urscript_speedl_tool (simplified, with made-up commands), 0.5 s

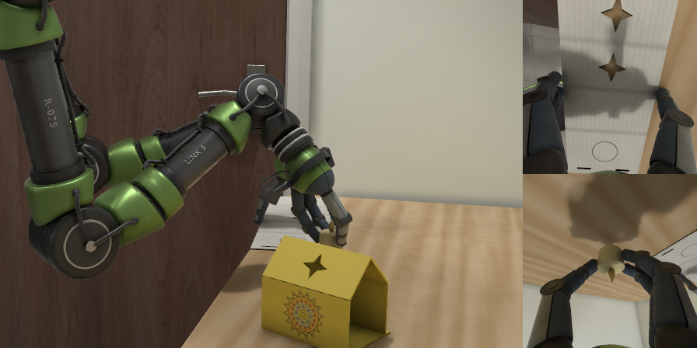R 114 389 1312, 34 91 22, -55 0 83, 30, tips 0 -23 145, 12 23 146, -12 24 146. L 77 451 1633, 1 97 24, 99 2 -12, 126, tips 0 76 145, 12 -74 147, -12 -74 146. Base. Camera 465, 0 22 98, 100 -2 0

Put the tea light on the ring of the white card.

right: speedl(in_tool([-0.037, 0.137, 0.027, -0.14, 0.00, -0.31]), a=5)
right: rq_move(224)
right: set_thumb([0.000, 0.000, 0.000])
right: set_index([0.000, 0.000, 0.000])
right: set_middle([0.000, 0.000, 0.000])
left: speedl(in_tool([0.009, -0.021, -0.062, -0.22, -0.44, 0.22]), a=5)
left: rq_move(0)
left: set_thumb([0.000, 0.003, 0.000])
left: set_index([0.000, 0.000, 0.000])
left: set_middle([0.000, -0.006, -0.002])
set_base([0.000, 0.000, 0.000])
